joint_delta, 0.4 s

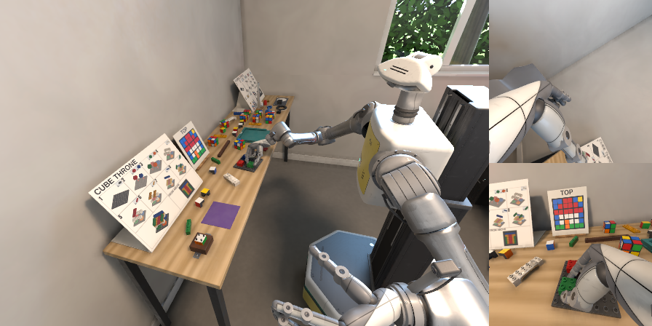R joints 27 44 -35 124 28 -66 89, 626 -140 34, 14 62 -77, 97 -24 -1, 14, tips 15 29 134, 17 69 135, 7 48 68, -11 46 60. L joints -37 37 79 128 -93 48 -94, 299 579 328, 93 -36 5, -36 -92 12, 104, tips 9 10 133, 25 -112 135, 6 -113 135, -11 -113 131. Torso joints 546. Base. Camera 300 795 711, 30 -77 -56, -95 -32 -7

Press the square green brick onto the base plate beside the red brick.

R502513500494528527469486t504542482i508458477m500500500r500499501 B500500500
